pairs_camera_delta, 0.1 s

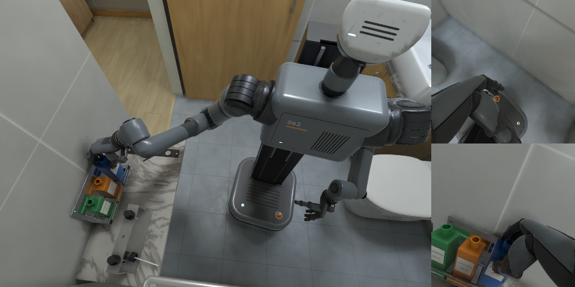R -404 74 791, -25 66 71, -96 -25 -10, 39, tips 17 19 124, 26 75 125, 6 75 124, -15 76 121. L 405 311 1006, -75 22 62, -55 -72 -42, 96, tips 17 13 122, 29 -106 123, 6 -107 125, -18 -107 121. Base. Camera 1700, -2 -48 -87

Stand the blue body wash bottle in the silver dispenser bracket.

R: position x=-1 y=+1 z=+3 rotation rx=-0.3 ry=+0.1 rz=-0.6 grip=-15 thumb thumb_x=+2 thumb_y=+22 thumb_z=-5 index index_x=-1 index_y=-12 index_z=-2 middle middle_x=+0 middle_y=-6 middle_z=-1 ring ring_x=+0 ring_y=-3 ring_z=+0 | L: position x=+0 y=+0 z=+0 | base forward=+0 left=+0 turn_left=+0.0
